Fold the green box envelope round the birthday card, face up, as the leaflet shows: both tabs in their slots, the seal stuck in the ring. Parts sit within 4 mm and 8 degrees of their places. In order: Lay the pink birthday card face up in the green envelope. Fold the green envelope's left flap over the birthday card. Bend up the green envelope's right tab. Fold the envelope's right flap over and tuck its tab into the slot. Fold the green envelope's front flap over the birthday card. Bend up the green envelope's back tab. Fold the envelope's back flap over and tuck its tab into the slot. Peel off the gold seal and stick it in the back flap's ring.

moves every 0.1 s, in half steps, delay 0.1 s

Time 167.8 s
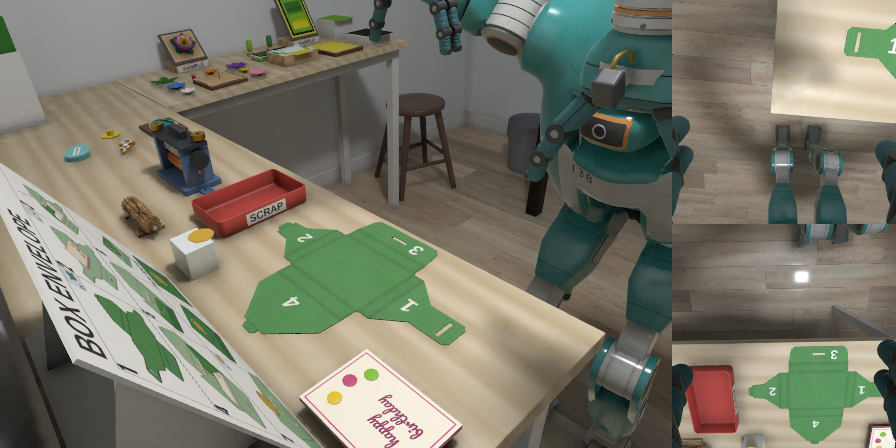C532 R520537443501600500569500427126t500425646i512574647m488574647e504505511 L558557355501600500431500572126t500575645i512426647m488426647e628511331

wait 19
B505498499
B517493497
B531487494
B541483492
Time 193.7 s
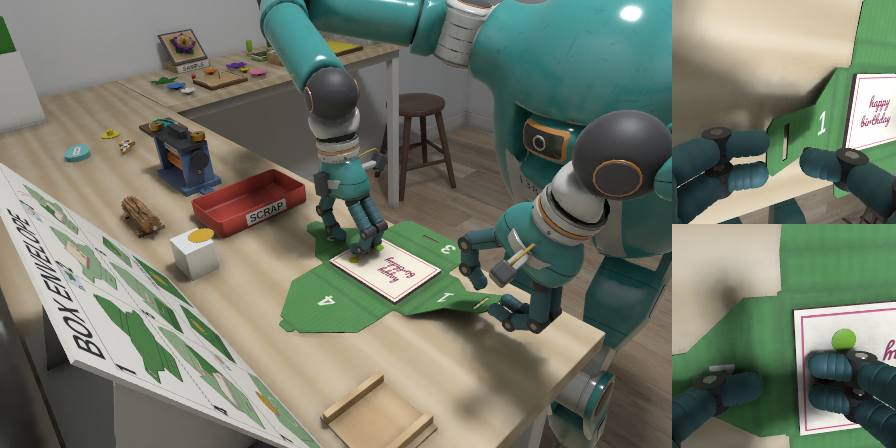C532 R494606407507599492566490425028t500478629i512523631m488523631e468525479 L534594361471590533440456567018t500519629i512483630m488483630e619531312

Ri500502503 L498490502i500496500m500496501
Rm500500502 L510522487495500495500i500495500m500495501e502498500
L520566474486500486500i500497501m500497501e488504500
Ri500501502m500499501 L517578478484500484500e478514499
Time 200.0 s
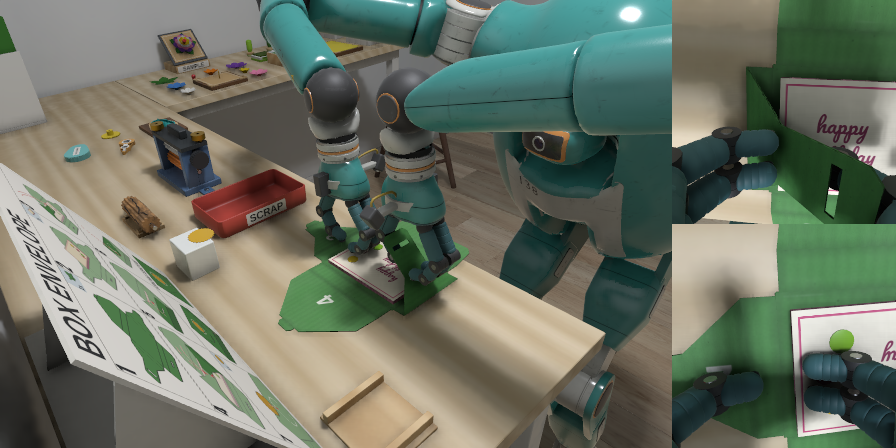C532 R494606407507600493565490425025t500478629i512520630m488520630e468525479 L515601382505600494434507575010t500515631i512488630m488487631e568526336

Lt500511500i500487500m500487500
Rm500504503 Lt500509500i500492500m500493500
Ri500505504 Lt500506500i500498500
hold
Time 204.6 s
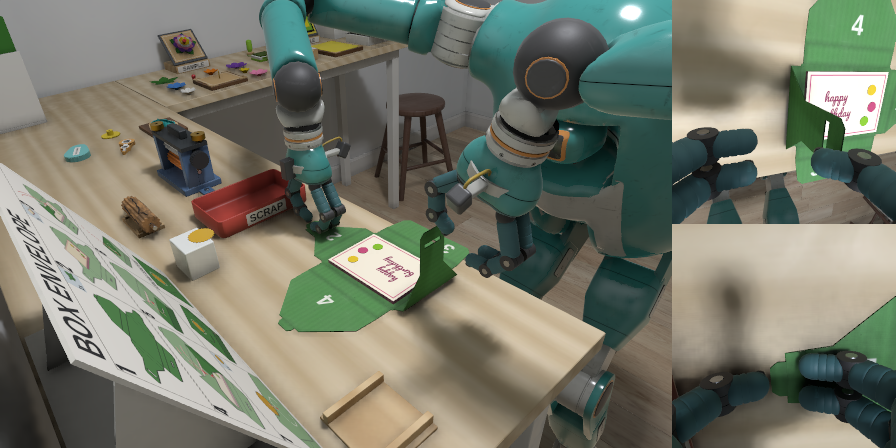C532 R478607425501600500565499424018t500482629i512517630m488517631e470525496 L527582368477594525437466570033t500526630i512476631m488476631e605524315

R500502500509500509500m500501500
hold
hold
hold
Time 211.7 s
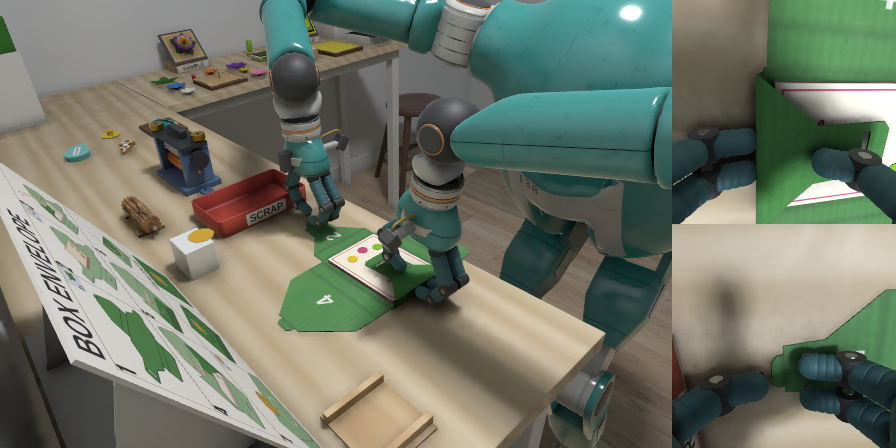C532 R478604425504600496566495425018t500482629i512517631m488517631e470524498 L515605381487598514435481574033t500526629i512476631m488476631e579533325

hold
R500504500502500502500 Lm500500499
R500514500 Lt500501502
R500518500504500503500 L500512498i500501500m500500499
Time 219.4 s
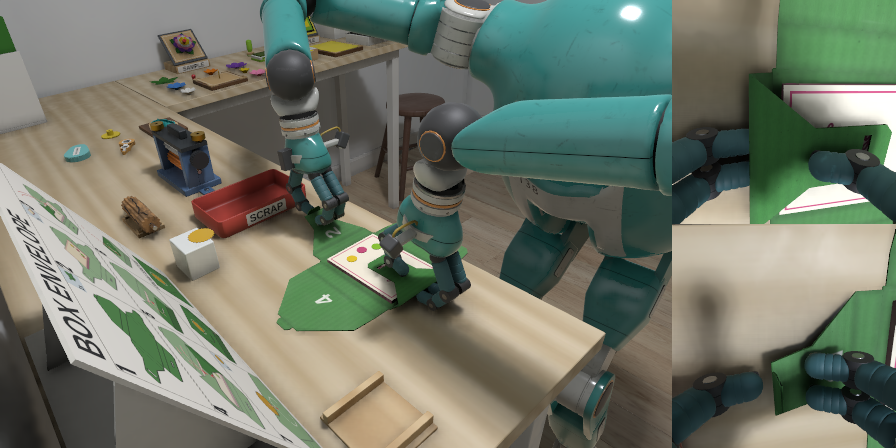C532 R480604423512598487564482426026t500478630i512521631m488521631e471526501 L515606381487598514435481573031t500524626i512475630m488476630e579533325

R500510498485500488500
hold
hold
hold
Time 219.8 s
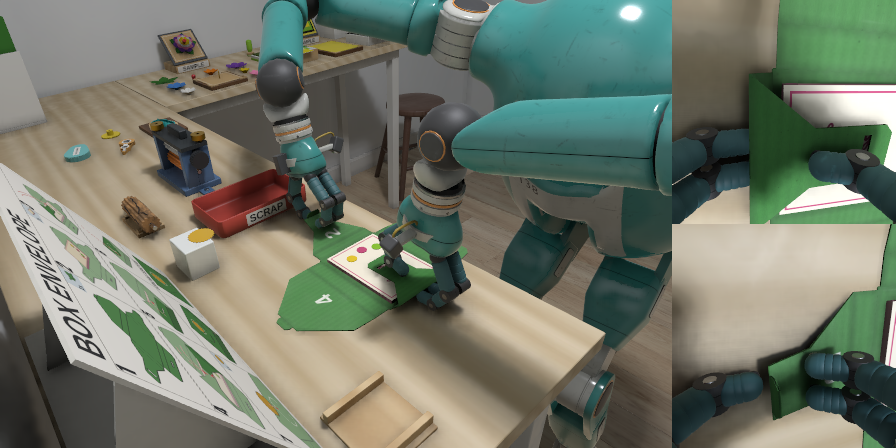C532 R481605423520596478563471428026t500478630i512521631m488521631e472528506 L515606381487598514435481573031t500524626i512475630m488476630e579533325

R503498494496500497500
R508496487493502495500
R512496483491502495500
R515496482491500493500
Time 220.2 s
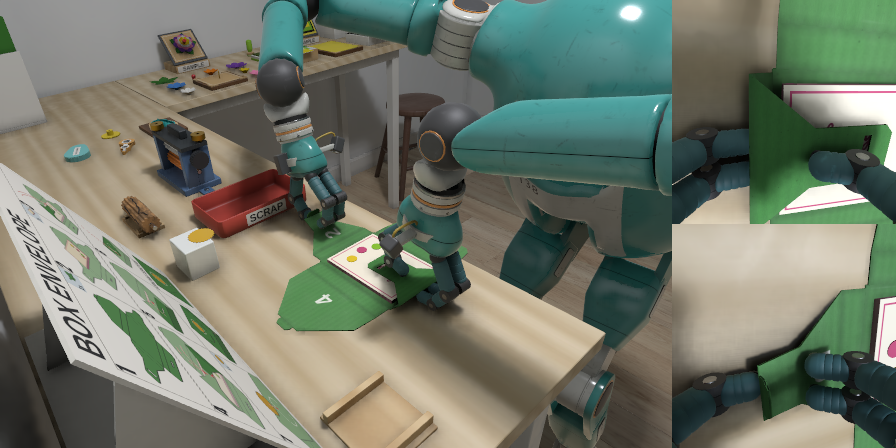C532 R482604420522594474561466429026t500478630i512521631m488521631e472528507 L515606381487598514435481573031t500524626i512475630m488476630e579533325

R514494486489500490500
R512490485487500488500t500505500i500496500m500496500
R510482487t500503499i500499499m500499499
R510478485t500504499i500498499m500498499e499488490
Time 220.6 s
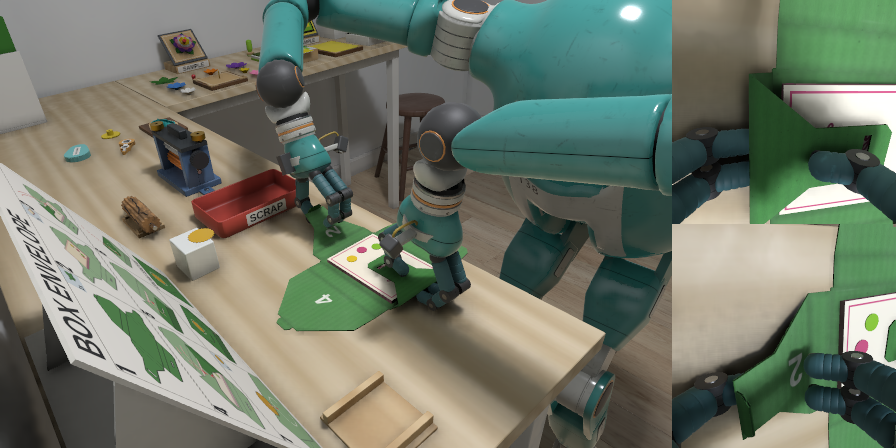C532 R485603417528590467559457431022t500480630i512519631m488520631e472528508 L515606381487598514435481573031t500524626i512475630m488476630e579533325

R515478482511500510500t500504500i500495500m500495500
R517478480522500519500t500503501i500496501m500496501
R520482474527500524500t500498501i500496501m500496501
R522488471529500526500t500498500i500501500m500500499
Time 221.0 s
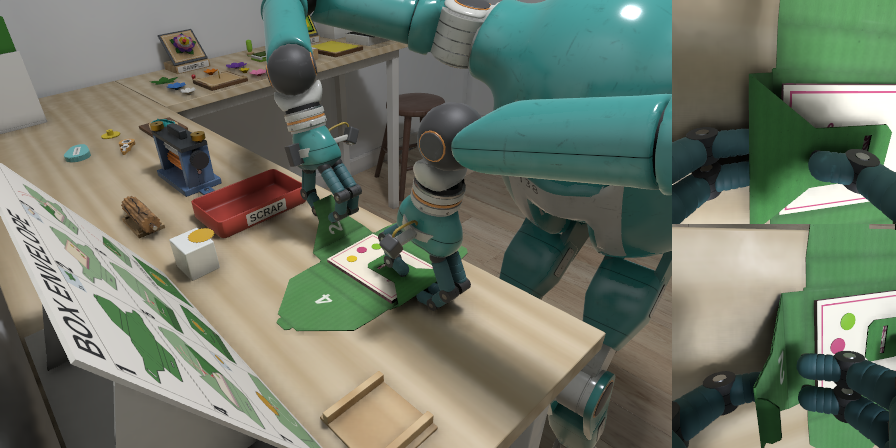C532 R488598414520595477562470428015t500483630i512516631m488516631e471525501 L515606381487598514435481573031t500524626i512475630m488476630e579533325

R522498471531500526500t500501499i500499499m500499499
R517506476529502524500t500504498i500499499m500499499
R512510483523502521500t500503498i500498499e503482418
R510508487520500517500t500503499i500498499m500498499
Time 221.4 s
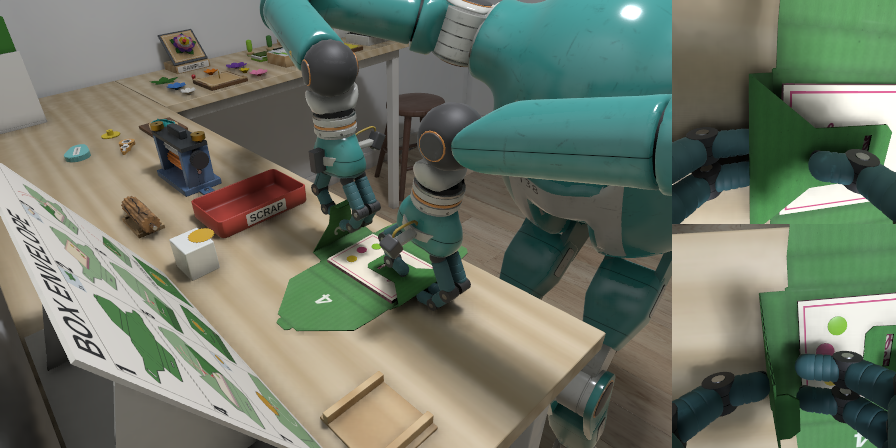C532 R492598409499600500565501424013t500484628i512514630m488515630e469521477 L515606381487598514435481573031t500524626i512475630m488476630e579533325

R505504493511500510500
Ri500498500m500498500
hold
Rt500502499 L500510500
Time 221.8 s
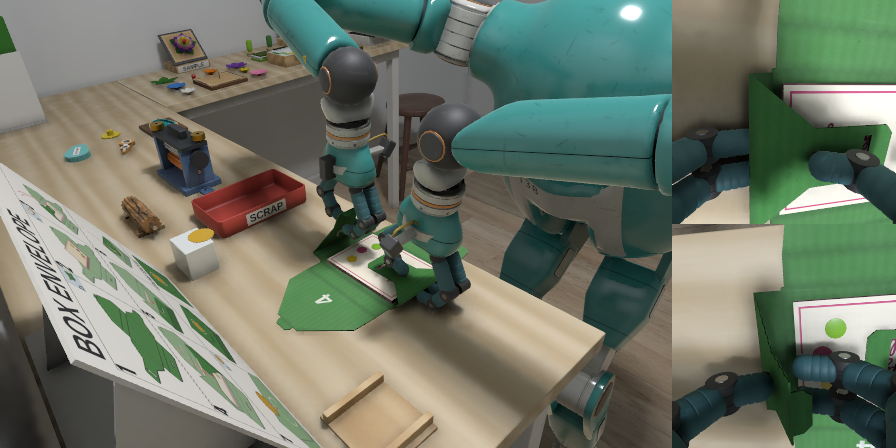C532 R493599408495600505565507424010t500485628i512513630m488513630e470520472 L515606381487598514435481573031t500524626i512475630m488476630e579533325

R500500500i500498500m500498500
Rt500504498i500497499m500497499
Rt500504498
Rt500505499i500496499m500496499
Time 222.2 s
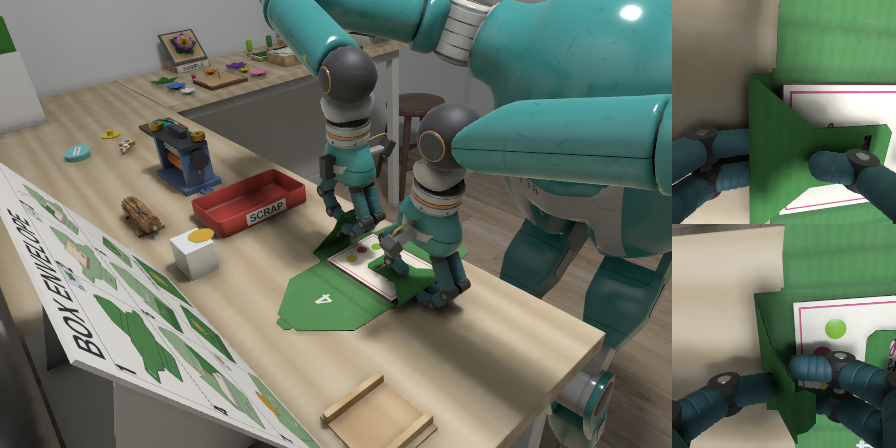C532 R493599408495600505565507424005t500488627i512510629m488510629e470520472 L515606381487598514435481573031t500524626i512475630m488476630e579533325

Rt500504499i500497499
Rt500503499i500497499m500497499
Rt500504499i500497499m500497499
R500504498
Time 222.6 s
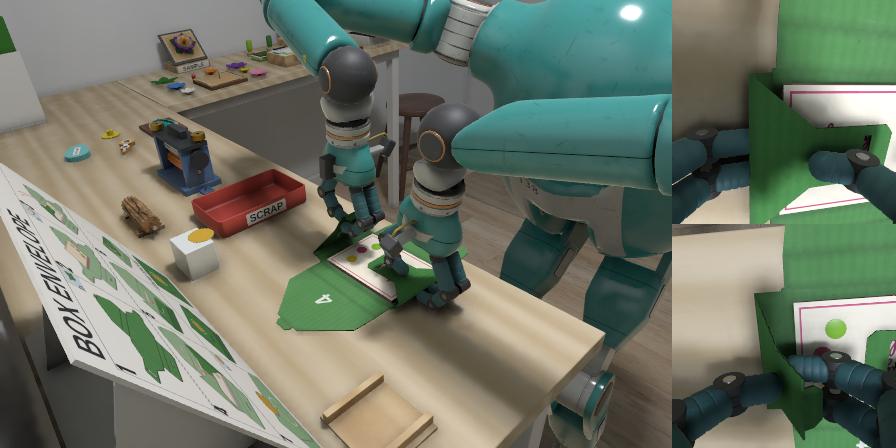C532 R493598408495600505565507424001t500490627i512508629m488509629e470520472 L515606381487598514435481573031t500524626i512475630m488476630e579533325

R503506494i500497499m500497499
R505506495i500496499m500496499
Rt500505498
R503492496
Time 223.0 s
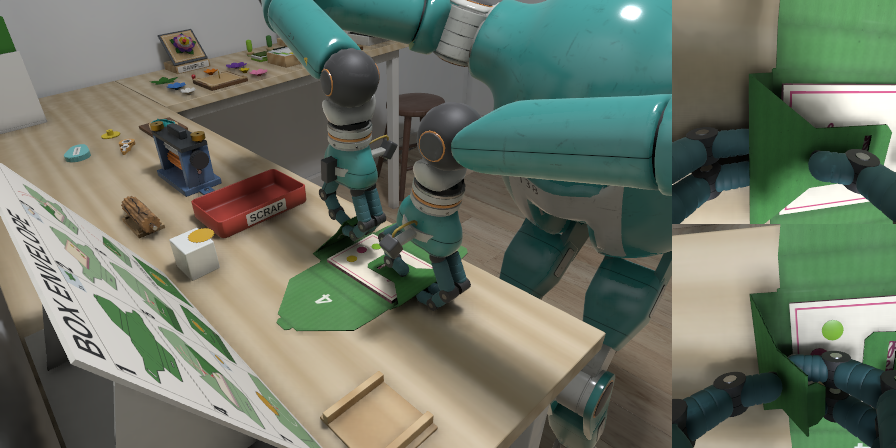C532 R494599407495600505565507424001t500490628i512508630m488509630e470520471 L515606381487598514435481573031t500524626i512475630m488476630e579533325

R505482493
R510478487
R514482484
R510488487
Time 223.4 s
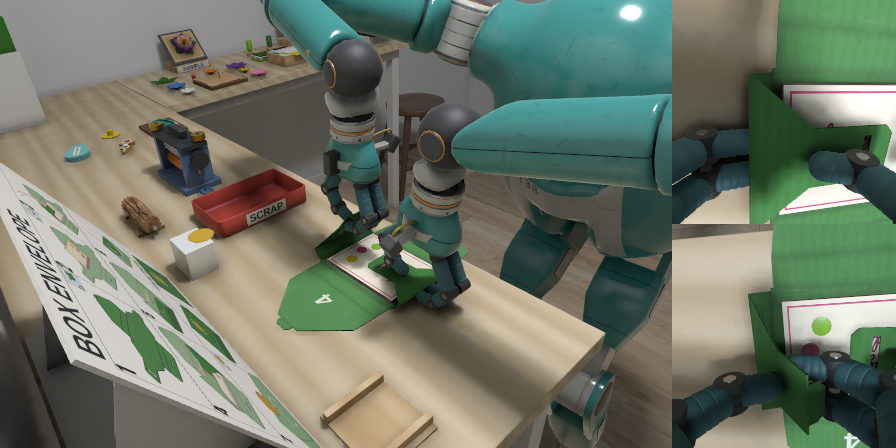C532 R495596406495600505565507424002t500490628i512508630m488509631e470519470 L515606381487598514435481573031t500524626i512475630m488476630e579533325

R505496495t500504498
Rt500502499i500498499m500498499
Rt500499500i500501500m500501500
Rt500498500i500502500m500502500
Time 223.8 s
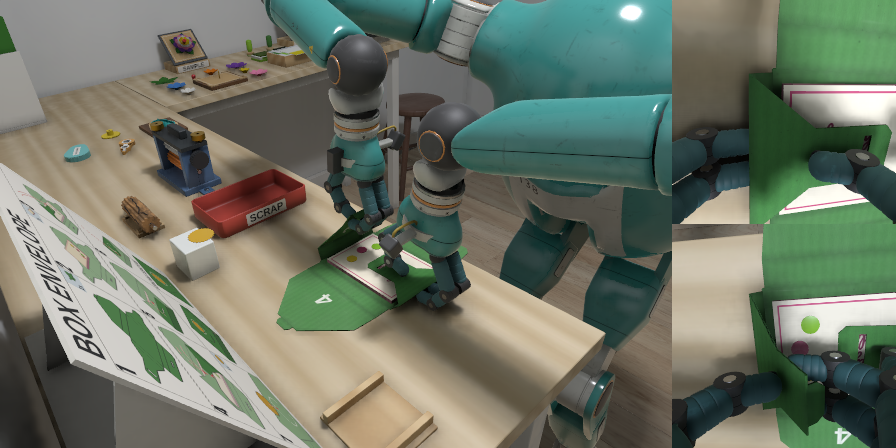C532 R496595405495600505565507424002t500489628i512509631m488509631e471518468 L515606381487598514435481573031t500524626i512475630m488476630e579533325

Rt500497500i500504500m500504500
Rt500496500i500505500m500505500
Rt500489502i500511500m500511500
Rt500489502i500511500m500510500
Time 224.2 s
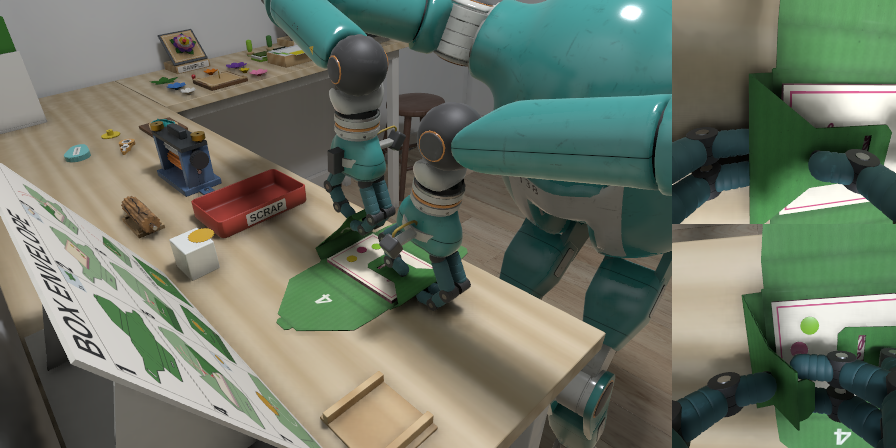C532 R496595405495600505565507424010t500486628i512513631m488513631e470518468 L515606381487598514435481573031t500524626i512475630m488476630e579533325

Ri500508500
hold
Rt500499500
Rt500500499m500501500
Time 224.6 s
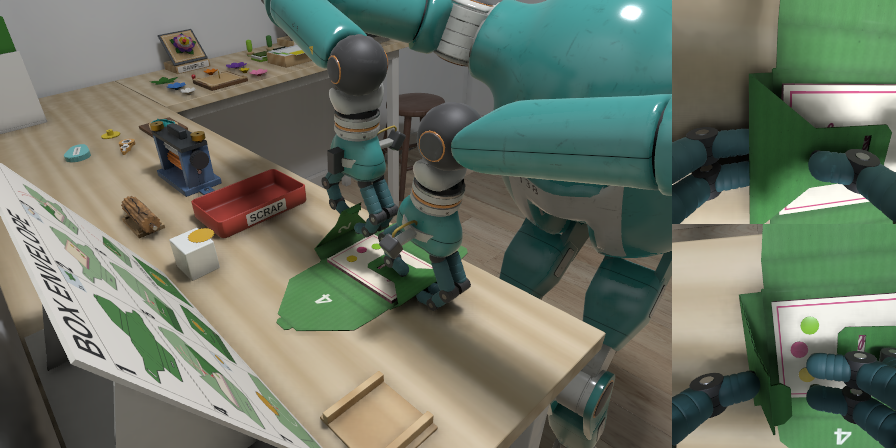C532 R496595405495600505565507424029t500476630i512522631m488522631e470518468 L515606381487598514435481573031t500524626i512475630m488476630e579533325

R498500500t500499499i500501500m500501500
R489488511495500493500t500498500i500502500m500502500
R479474523486500486500t500498500m500502500
R474460531476500481500t500499500
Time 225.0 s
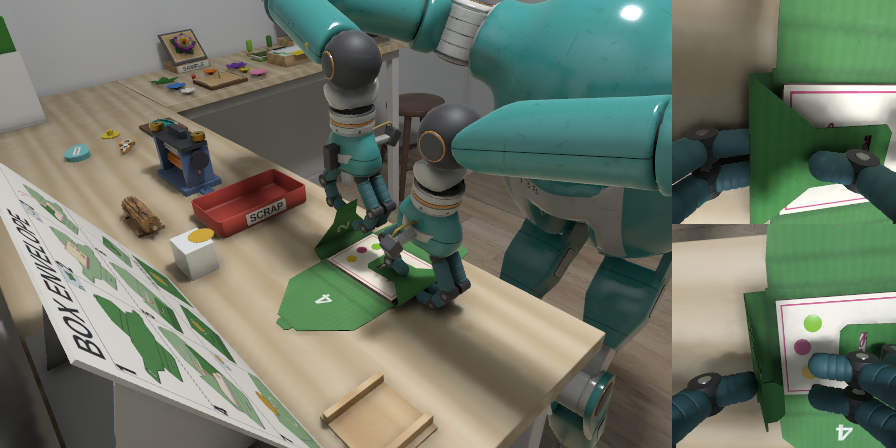C532 R494592407500600500565500424032t500474630i512524631m488524631e470518476 L515606381487598514435481573031t500524626i512475630m488476630e579533325

R474450529471498476500
R467466532473498476500
R454494540479500479500
R450514544482500483500
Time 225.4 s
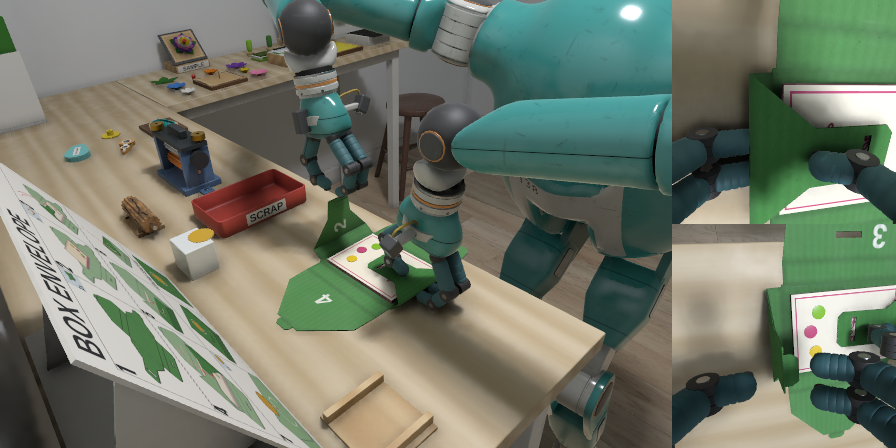C532 R489585413515597482564477426033t500474629i512524631m488524631e471520494 L515606381487598514435481573031t500524626i512475630m488476630e579533325

R455518538485500488500 L502512500
R471512524493500493500 L502510500
hold
R498502500
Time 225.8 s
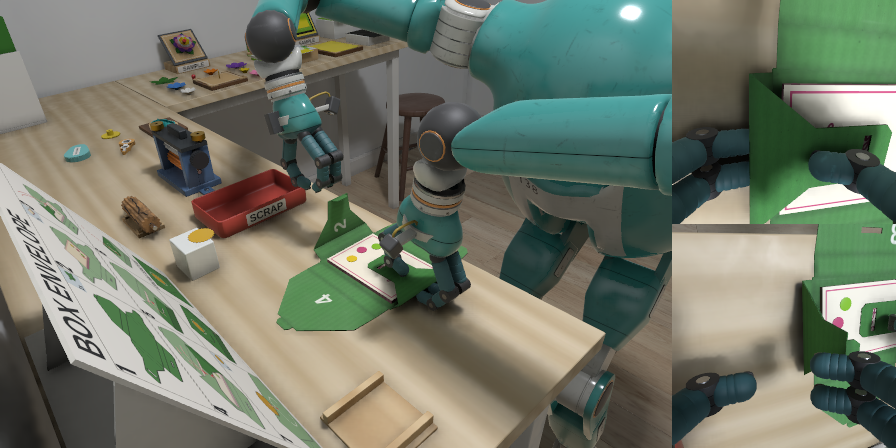C532 R481587419522594474561466429033t500474629i512524631m488524631e474523508 L515606381487598514435481573031t500524626i512475630m488476630e579533325

hold
R500502498500500500500
R507518491489500490500
R519538478478500481500
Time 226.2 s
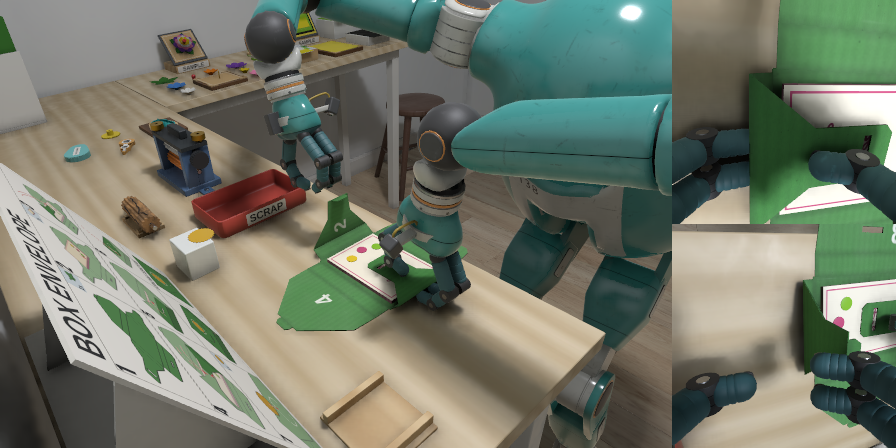C532 R481588419523593473561464429033t500474629i512524631m488524631e474524508 L515606381487598514435481573031t500524626i512475630m488476630e579533325

R529542466478500481500e495512495
R538534455485500488500e487508474
R536532456491500493500e486510470
R529538467495500495500
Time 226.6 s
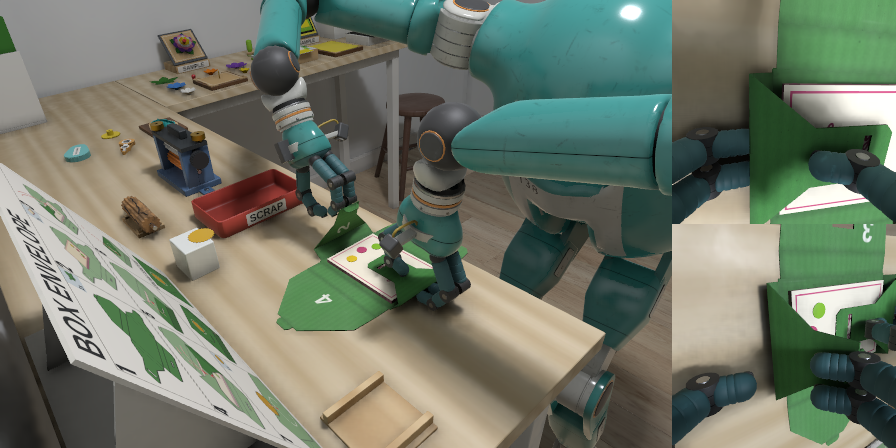C532 R488596410533586461556449435033t500474629i512524631m488524631e472526506 L515606381487598514435481573031t500524626i512475630m488476630e579533325

R519534476500500500500 L502512500
R515524480503500504500
R515514482503500504500 L502510500
R512504483
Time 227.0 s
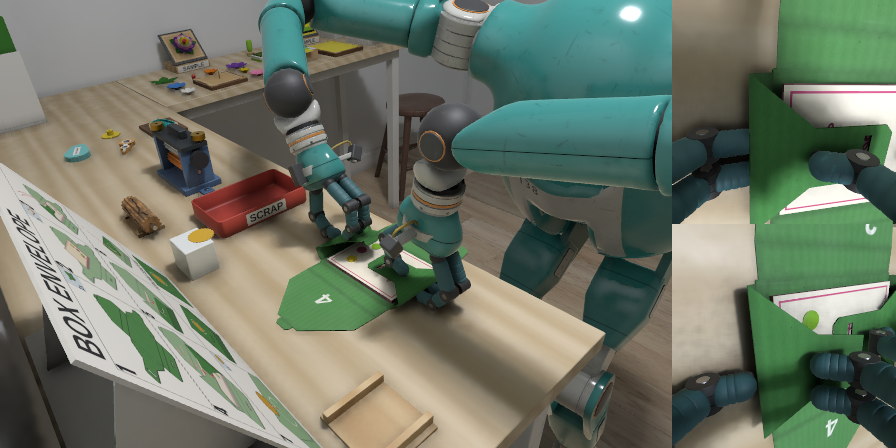C532 R493602405533586461556449435033t500474629i512524631m488524631e469529498 L515606381487598514435481573031t500524626i512475630m488476630e579534325

R508500489
Rt500501500
R502500498
hold
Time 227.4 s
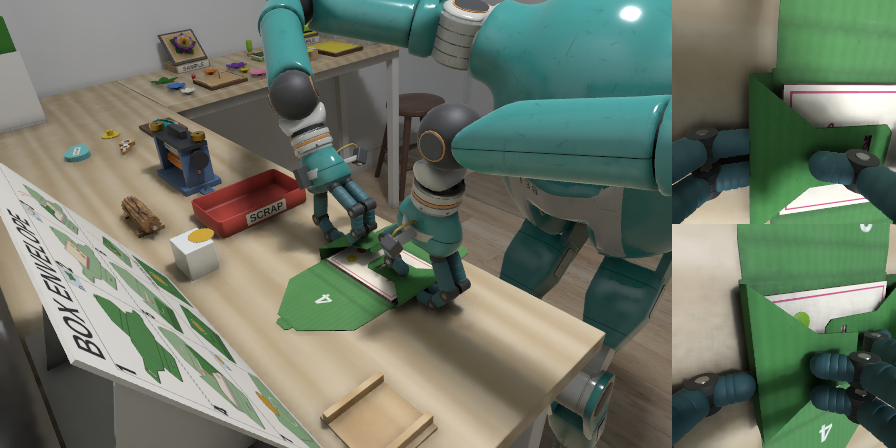C532 R494602404532586461556450435034t500473629i512524631m488524631e469529497 L515606381487598514435481573031t500524626i512475630m488476630e579534325

hold
Rt500502500
hold
hold
